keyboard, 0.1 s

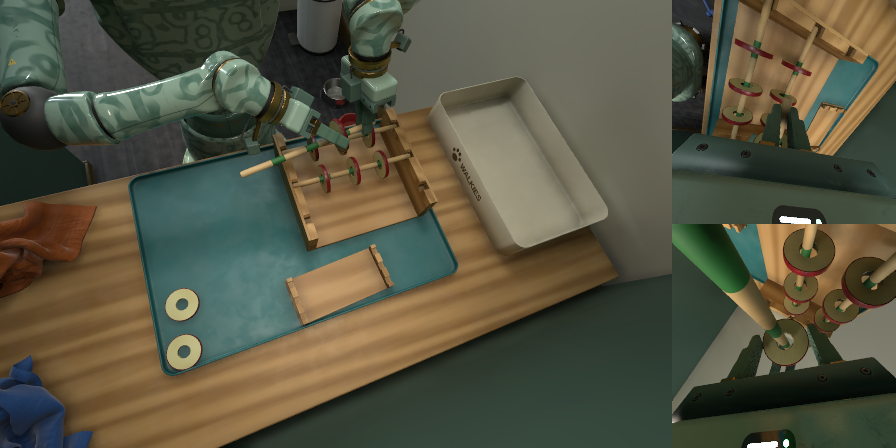R 61 542 375, 83 55 -4, -39 64 67, 62. L 123 539 408, 13 97 -23, 47 -26 -84, 10. Base. Camera 1527, 11 93 34, 99 -12 0

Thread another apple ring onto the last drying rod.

R> d2 f1 w1 x2 L> x10
